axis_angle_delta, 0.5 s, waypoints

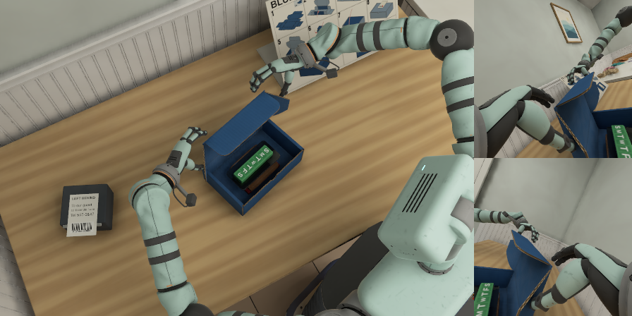R 604 -115 217, -4 66 -75, 58 63 52, 71, tips 12 -3 104, 18 81 105, 4 81 106. L 604 120 218, -5 -65 -76, -58 63 -51, 71, tips 12 3 105, 18 -81 105, 4 -81 106. Base. Camera 163 402 1323, 30 -27 -91, -70 -71 -2

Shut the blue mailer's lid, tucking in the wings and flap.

right position: -1.2 1.4 -1.2; rotation: 0.63 -0.01 -0.78 23.6; gripper: 7.1; thumb: 0.0 0.0 0.0; middle: 0.0 -0.1 0.0
left position: -1.2 -1.5 -1.3; rotation: -0.62 -0.01 0.79 24.1; gripper: 7.1; thumb: 0.0 0.0 0.0; middle: 0.0 0.0 0.0
base: 0.0 0.0 0.0
